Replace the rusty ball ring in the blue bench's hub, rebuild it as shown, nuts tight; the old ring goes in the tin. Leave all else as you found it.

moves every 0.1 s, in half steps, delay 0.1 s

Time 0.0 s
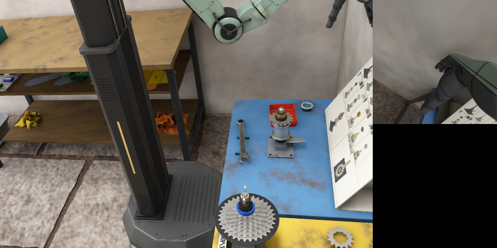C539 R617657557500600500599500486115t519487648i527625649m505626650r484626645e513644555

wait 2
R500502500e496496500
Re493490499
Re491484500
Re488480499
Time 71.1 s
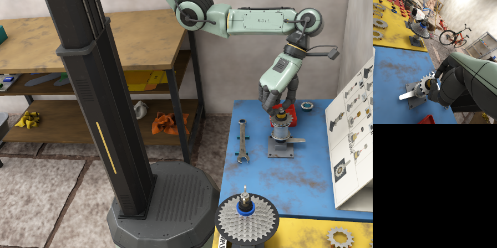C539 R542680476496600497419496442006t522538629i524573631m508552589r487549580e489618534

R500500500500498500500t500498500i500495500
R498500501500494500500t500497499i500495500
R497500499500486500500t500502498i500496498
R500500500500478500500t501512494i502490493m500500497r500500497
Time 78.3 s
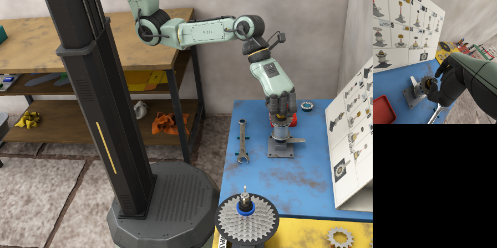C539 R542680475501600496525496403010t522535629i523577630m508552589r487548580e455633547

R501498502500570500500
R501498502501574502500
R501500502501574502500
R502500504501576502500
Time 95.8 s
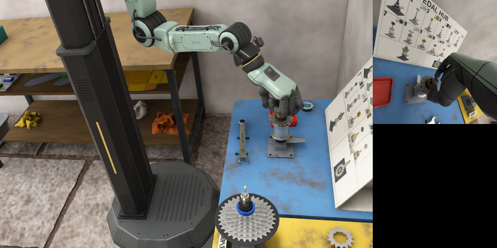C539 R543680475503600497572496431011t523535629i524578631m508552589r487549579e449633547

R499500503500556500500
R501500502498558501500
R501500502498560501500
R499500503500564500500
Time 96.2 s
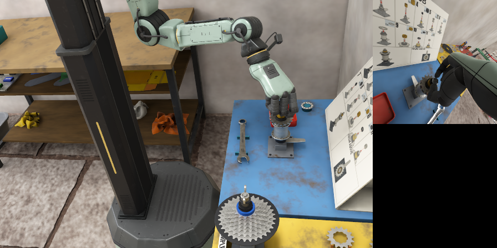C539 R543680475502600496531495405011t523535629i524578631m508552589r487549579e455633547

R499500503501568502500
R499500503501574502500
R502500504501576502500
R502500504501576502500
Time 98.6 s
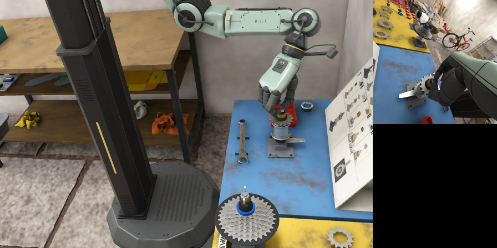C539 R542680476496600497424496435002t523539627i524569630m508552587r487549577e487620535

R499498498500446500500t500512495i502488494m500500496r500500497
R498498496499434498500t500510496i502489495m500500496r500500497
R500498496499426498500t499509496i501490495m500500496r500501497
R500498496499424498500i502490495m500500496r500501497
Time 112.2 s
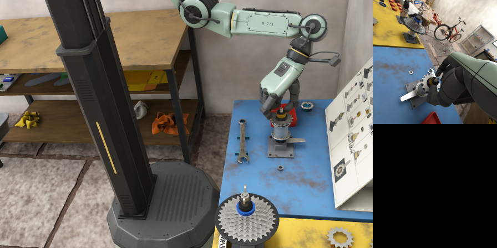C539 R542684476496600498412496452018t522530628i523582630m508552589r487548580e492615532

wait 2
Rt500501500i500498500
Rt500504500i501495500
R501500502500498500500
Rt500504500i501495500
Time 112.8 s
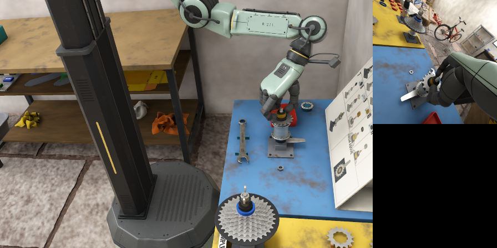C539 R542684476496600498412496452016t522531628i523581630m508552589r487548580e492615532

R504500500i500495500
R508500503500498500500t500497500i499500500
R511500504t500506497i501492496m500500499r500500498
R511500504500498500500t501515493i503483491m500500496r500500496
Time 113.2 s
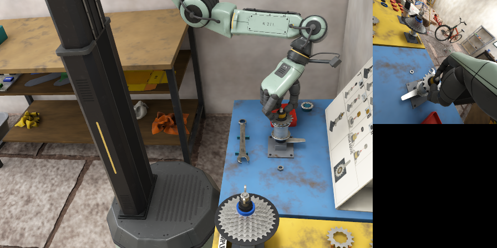C539 R543684477496600498413496451012t522534629i523578631m508552589r487548580e493615532

R511500504500494500500t502522490i505476487
R509500504500486500500m500500496r500500496
R507500505499478498500t502519492i505475487m501500496r500500497
R506500504500472500500r500500497
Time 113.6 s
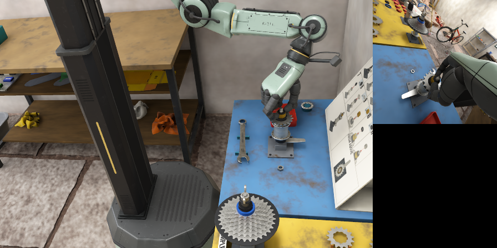C539 R543684477496600498415496447008t523538627i523579631m508552585r487548576e492616533

R506500504500470500500i505474486m500500496r500501497
R506502504500468500500t500518490m500500496r500501497
R506502504498468501500
R506502504498468501500m500500497r500501497
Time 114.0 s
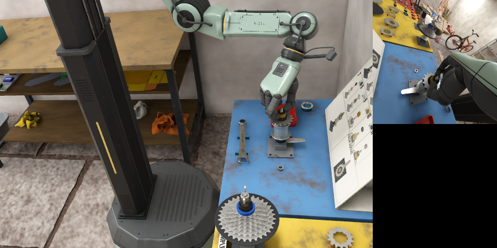C539 R543684477497600498428497431007t526539628i524579631m508552580r487549571e485621536

R508502503500466500500
R506502504500466500500t498518490m500501498r500501498
R507502505498468501500r500501498
R507502505498468501500
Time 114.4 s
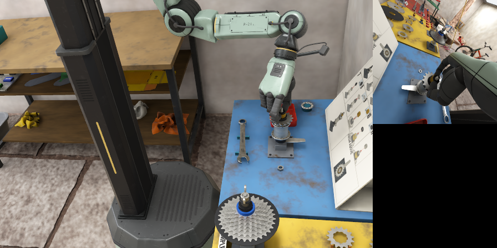C539 R543684477498600497448497415008t526539628i525579631m508553577r487551568e476626541

R507502505500466500500
R505502506500466500500
R505502506498468501500
R505502506498468501500
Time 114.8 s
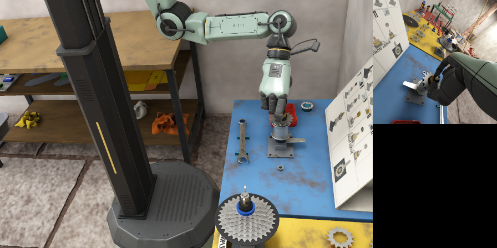C539 R543684477499600497466497406008t525539628i525579632m508553577r487551567e471628543

R504502507500466500500
R504502507500468500500
R504502507498472501500
R504502509497478499500
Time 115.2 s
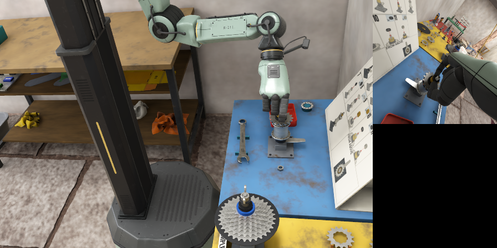C539 R542684477499600497489497401008t525539628i525579632m508553577r487551567e463631545

R504502509499486498500
hold
hold
R504502509498488501500
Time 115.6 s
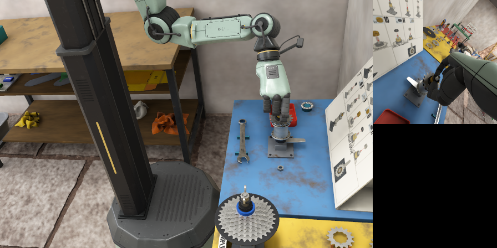C539 R542684477501600496497496400008t525540628i525579632m508553577r487551567e461631546

R504502509498476501500
R502502508500462500500
R502502508500452500500
R499502507498444501500
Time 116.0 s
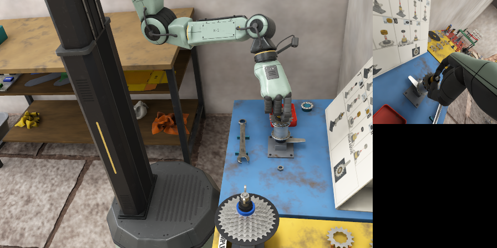C539 R542684476501600496516496401008t524540628i525579632m508553577r487551567e455633547

R499502507498440501500
R497502508500442500500
R497502508500444500500
R497502508500446500500
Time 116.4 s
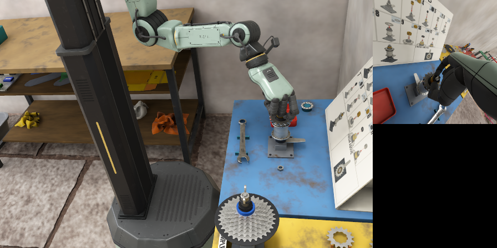C539 R542684476502600497555496417008t523540628i525579632m508553577r487551567e449634549

R495502507500446500500
R495502507500446500500
R494502505500448500500
R494502505500446500500
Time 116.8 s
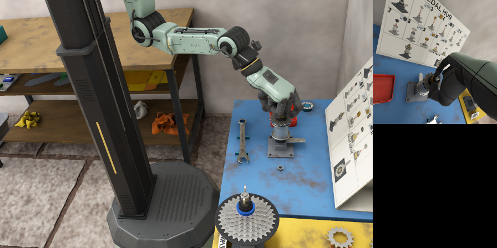C539 R542684475503600498581496441008t522540628i525579632m508553577r487551567e448634547

R494502505500444500500
R493502504500440500500t502517491i503473484m500501499r500501500
R493502504500436500500
R494502501501434502500
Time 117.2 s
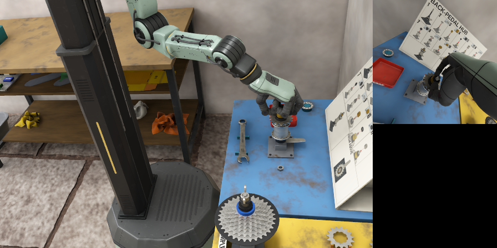C539 R542684475504600499598496479008t522540628i525579632m508554576r487551567e452632541

R496502500501430502500
R498502501500428500500
R500502500502426499500
R501502502503426501500
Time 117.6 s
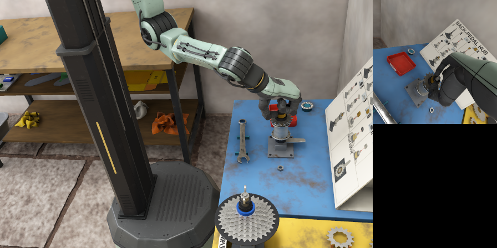C539 R543684475504600501593496536009t522539628i525578631m508554576r487552567e463626524

R501502502500428500500
R504502503500428500500
R503502505500426500500
R503502505500426500500t503520490i503476485
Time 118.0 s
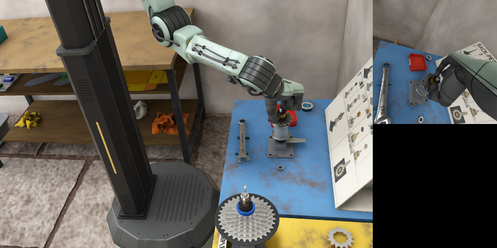C539 R544684475503600503566496575009t522538628i525577631m508554576r487552567e472619514

R503502505501430502500
R501502506501436502500
R501500506500442500500
R500502504500450500500
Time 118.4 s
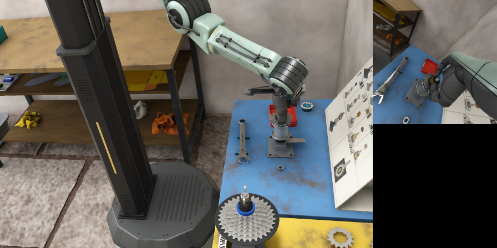C539 R544684476501600504518496598010t522537627i525577631m508554576r487552567e487605503

R500502504501462502500
R500502504501476502500
R500500504500488500500
R500500504500496500500
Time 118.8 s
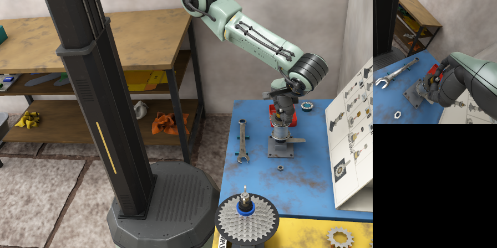C539 R544684476499600504488496599010t522537627i525576631m508554576r487552567e497592498

hold
hold
Rt503518492i503480488
R499502503500506500500t501508497i501491496
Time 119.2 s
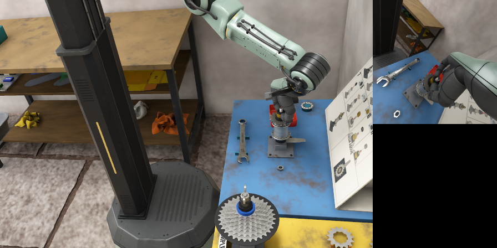C539 R544684476499600504486496599010t522536627i525576631m508554576r487552567e498592498

R499502503500512500500t500499500i499500500
R497502504500518500500i498501500
R498502501500532500500t500499500i499501500
R498502501502544499500t500499500i499501500
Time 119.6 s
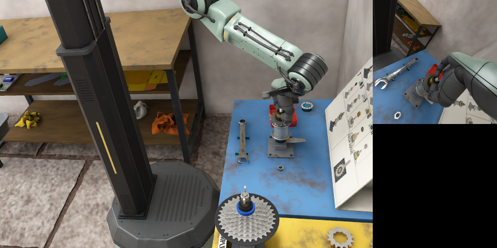C539 R544683476500600504494496600012t522535628i525577631m508554576r487552567e495596500

R498502501502554499500t500498500i499503500
R500502500500562500500t500495501i499505500
R499502498500568500500t501496500i500503500
R497500499499574498500
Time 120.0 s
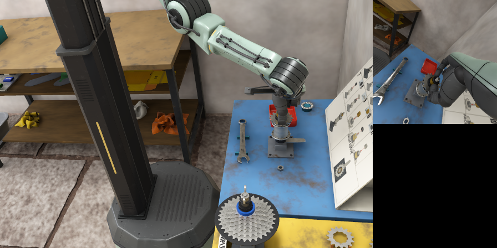C539 R544684476501600504537496593017t522531628i524581632m508554576r487552567e480612507

R497500499499576498500t500500499i499501499m500499505r500498504
R499500498499576498500t500501500i499500499m500498509r500497507
R499500498499576498500m500498509r500497509
R497500499499578498500t500501501i499500500m500499508r500498508
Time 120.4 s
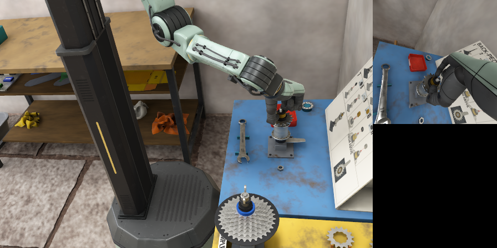C539 R544684475503600502581497559018t522531628i524582631m508552582r487549572e466624521

R497498499499578498500m500500505
R500498500499576498500m500501504r500500503
R500498500499574498500
R497498499499570498500
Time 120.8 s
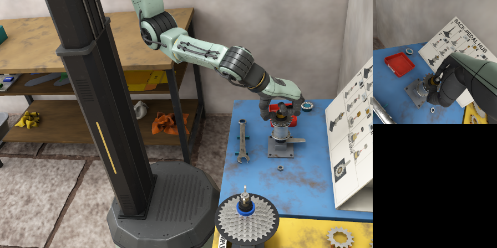C539 R544684475503600501599497512017t522531629i523582631m508552588r487548579e458630532

R497498499499564498500
R498498501499560498500
R500496500497556499500
R500496500497554499500
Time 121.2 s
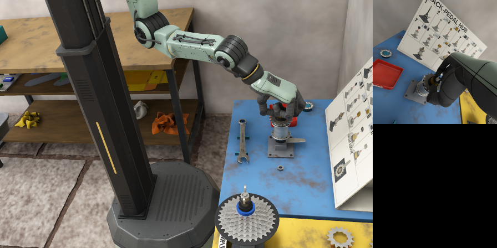C539 R543684475503600499593497464017t522531629i523582631m508553589r487548579e451633543

R500498500499554498500
R499500503499552498500
R499498503497552499500
R500498500498552501500
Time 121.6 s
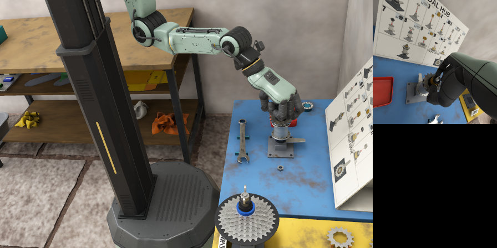C539 R543684475503600497568496426017t522531629i523582631m508553589r487548579e449634548

R500500500500552500500
R501500502500556500500
R499500503500560500500
R499500503500564500500
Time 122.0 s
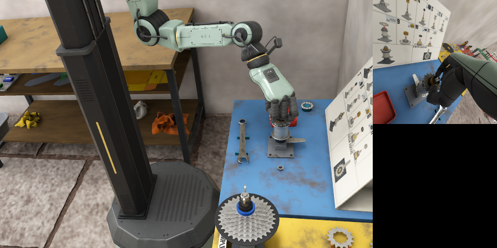C539 R543684475502600496537496407017t522531629i523582631m508553589r487548579e452633548

R501500502501570502500
R502500504501574502500
R502500504501574502500
R501500502501574502500
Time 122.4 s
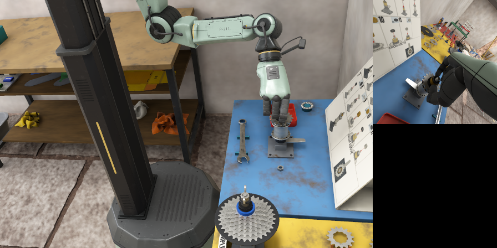C539 R542684476500600496485496401017t522531629i523582631m508553589r487548579e464630544

R501500502501576502500
R502500504503576501500
R504500503503574501500
R503498501503572501500
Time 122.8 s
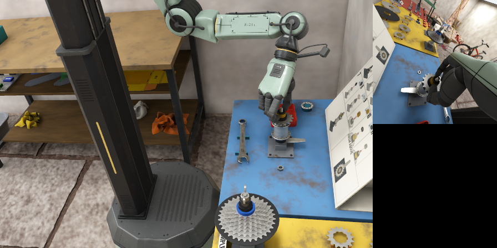C539 R542684476498600496434496425017t522531629i523582631m508553589r487548579e481623538

R501498502503562501500
R500500500503548501500
R498500501503532501500
R500498500503520501500
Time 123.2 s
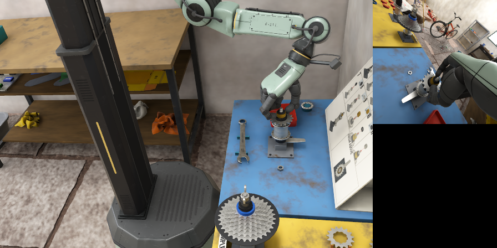C539 R543684476496600497407496463017t522531629i523582631m508553589r487548579e495613530

R500498500
hold
hold
R500500500t500501500i500499500
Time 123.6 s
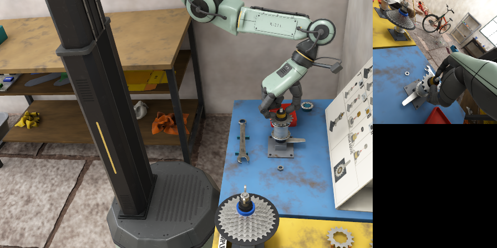C539 R543684477496600499404495471017t522531629i523582631m508553589r487548579e498610527

R500500500500498500500t500504500i501495500
R500500500500496500500t500505500
R500500500499492498500i501495500
R498500501500486500500t500498500i500495500
R498500501500478500500t500500499i500497499
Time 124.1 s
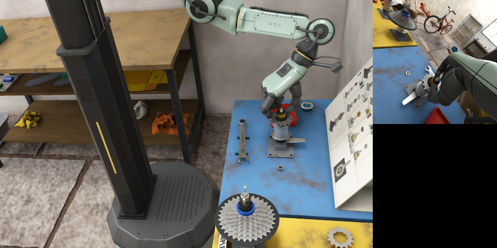C539 R543684476496600498406496467012t522534629i524577631m508553589r487548579e496612529

R497500499500466500500t501505497i501494497m500500497r500500497
R500502500500454500500t501510496i502491495m500499496r500500496
R500500500500440500500i501493496
R499500498499430498500m500500496r500500497
